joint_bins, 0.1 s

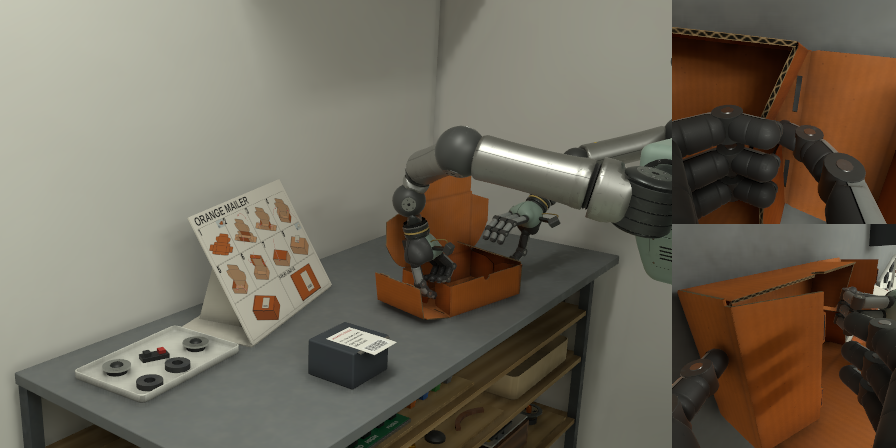R joints 96 52 -109 106 -29 22 69, 549 -65 111, 9 77 -64, 7 63 77, 87, tips 0 -53 145, 23 52 147, 0 52 147, -23 52 147. L joints 103 24 -122 73 -66 35 46, 591 159 43, -19 -21 -96, 6 97 -22, 0, tips 0 0 145, 23 -11 108, 0 -11 108, -23 -11 108. Torso joints 658. Base. Camera -544 1649 721, 67 -69 -27, -71 -70 2

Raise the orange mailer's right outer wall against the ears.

128 128 128 128 127 128 128 140 128 129 128 128 128 128 128 127 128 128 128 128 128 128 128 128 128 128 128 0 128 128 128 128 129 128 128 128 128 128 128 128 128 128 128 128
